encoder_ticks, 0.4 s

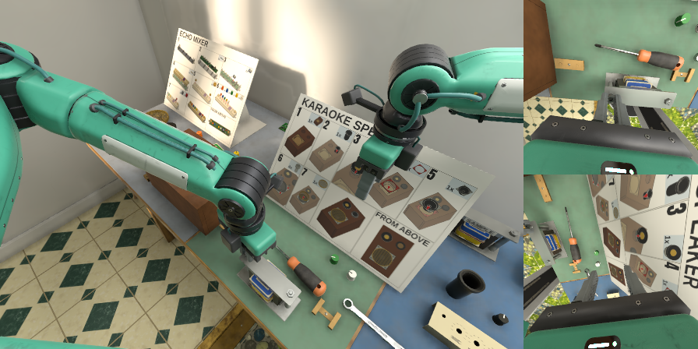R joints 115 45 -106 123 -75 83 23, 465 -176 224, 0 -1 -100, 78 -63 0, 50. L joints 99 25 -109 130 86 -73 -118, 371 53 96, 0 0 -100, -68 -73 0, 12. Torso joints 581. Base. Camera 134 5 592, 68 5 -73, 8 -100 0
3353,2564,836,3444,1195,2987,2308,50,3177,2331,807,3532,3031,1218,703,12,581,0,0,2048

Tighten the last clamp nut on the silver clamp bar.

3353,2564,836,3445,1195,2987,2308,50,3185,2329,800,3531,3036,1225,265,8,581,0,0,2048
